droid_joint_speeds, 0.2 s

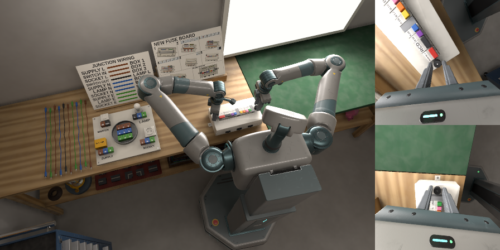R joints 94 37 -89 134 -86 91 8, 430 -134 95, 0 0 -100, -100 2 0, 32. L joints 108 34 -107 136 -83 75 -14, 414 128 94, 0 0 -100, -93 38 1, 32. Torso joints 614. Base. Camera -301 381 1408, 46 -6 -88, -18 -98 -3

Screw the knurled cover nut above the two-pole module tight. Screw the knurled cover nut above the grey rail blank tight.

[0.34, -0.01, 0.26, 0.08, 0.52, 0.13, 0.12, 0.75, 0.38, 0.04, 0.22, 0.08, 0.52, 0.10, -0.02, 0.75, 0.012, 0.000, 0.000, 0.00]
